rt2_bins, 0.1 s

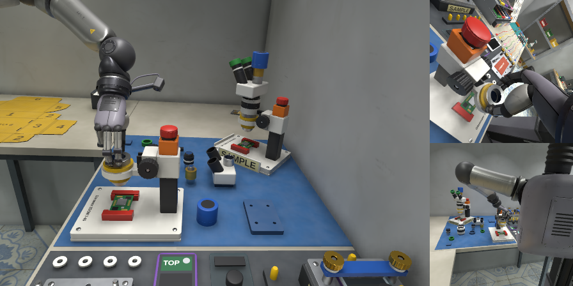R 184 -478 149, 0 1 -100, -95 -31 0, 44, tips 12 10 104, 20 65 105, 6 66 105, -8 36 47. Base. Camera -253 -767 413, 89 19 -42, 24 -97 7

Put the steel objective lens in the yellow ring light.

0 135 129 133 128 128 128 93 128 126 128 128 131 128 128 131 128 128 128 128 128 128 128
